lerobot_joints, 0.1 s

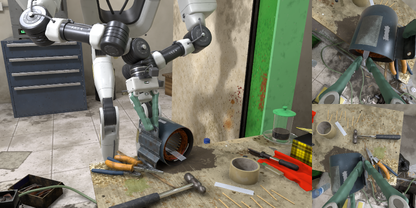R joints 75 13 -68 80 -49 -60 -86, 615 -45 144, 42 8 -90, 33 -94 7, 2. L joints 59 4 -87 77 29 -80 -95, 494 2 69, 50 14 -85, 43 -89 11, 14. Torso joints 361. Camera 1376 -292 486, -90 31 -32, 33 95 0
{"right_j1.pos": 74.8, "right_j2.pos": 13.4, "right_j3.pos": -67.9, "right_j4.pos": 79.8, "right_j5.pos": -48.9, "right_j6.pos": -60.2, "right_j7.pos": -85.8, "right_grip.pos": 2, "left_j1.pos": 59.0, "left_j2.pos": 4.0, "left_j3.pos": -87.4, "left_j4.pos": 77.0, "left_j5.pos": 28.7, "left_j6.pos": -79.9, "left_j7.pos": -95.0, "left_grip.pos": 11, "t1.pos": 361.1}

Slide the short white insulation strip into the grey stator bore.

{"right_j1.pos": 74.8, "right_j2.pos": 13.2, "right_j3.pos": -67.9, "right_j4.pos": 79.6, "right_j5.pos": -49.0, "right_j6.pos": -60.2, "right_j7.pos": -85.9, "right_grip.pos": 0, "left_j1.pos": 61.9, "left_j2.pos": 8.8, "left_j3.pos": -94.2, "left_j4.pos": 87.8, "left_j5.pos": 32.7, "left_j6.pos": -86.5, "left_j7.pos": -93.3, "left_grip.pos": 11, "t1.pos": 361.1}
